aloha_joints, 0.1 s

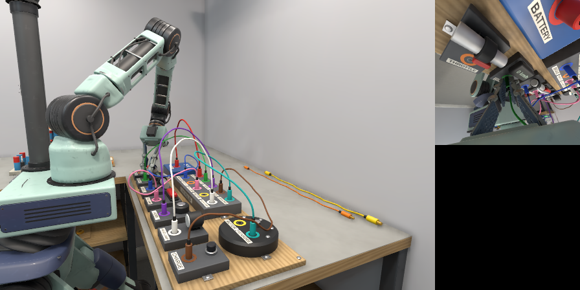R joints -27 46 38 104 -23 81 -163, 218 250 49, -31 -56 -77, 88 -48 -1, 11. Torso joints 302. Base. Camera 86 -690 309, 40 90 -17, 92 -40 1
[-0.476, 0.796, 0.663, 1.816, -0.403, 1.422, -2.854, 0.08, 0.302, 0.000, 0.000, 0.000]

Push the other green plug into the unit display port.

[-0.471, 0.788, 0.667, 1.824, -0.401, 1.414, -2.854, 0.00, 0.302, 0.000, 0.000, 0.000]
